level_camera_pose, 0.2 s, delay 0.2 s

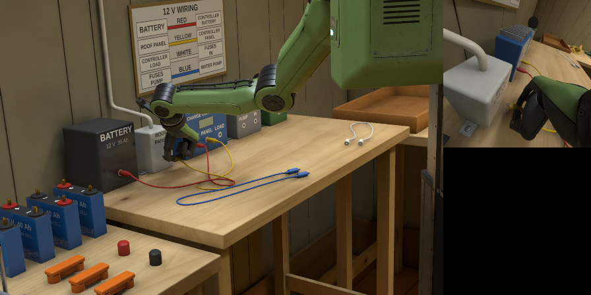R -154 501 1678, -27 96 9, 62 10 78, 1, tips 19 35 106, 19 56 108, 7 45 62, -10 43 55. Base. Camera 530, -2 27 96, 100 6 0
R462625669473596509562510578001t500500500i500500500m500500500r500500500 B500500500

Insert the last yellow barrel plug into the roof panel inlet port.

R459625671472596508559511580000t501511494i502489494m500500499
